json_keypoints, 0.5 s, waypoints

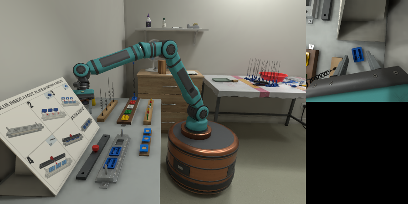R 809 482 62, -13 46 -88, 97 26 0, 52. Base. Camera 445 1354 434, -1 -94 -33, -100 0 1
{"arm": {"points": [823.6, 427.8, 168.0, 773.6, 473.1, 62.3, 843.4, 491.8, 62.0]}, "base": [0.0, 0.0, 0.000]}

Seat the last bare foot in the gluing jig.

{"arm": {"points": [820.7, 437.4, 132.3, 770.7, 482.6, 26.6, 840.5, 501.3, 26.3]}, "base": [0.0, -0.2, 0.000]}
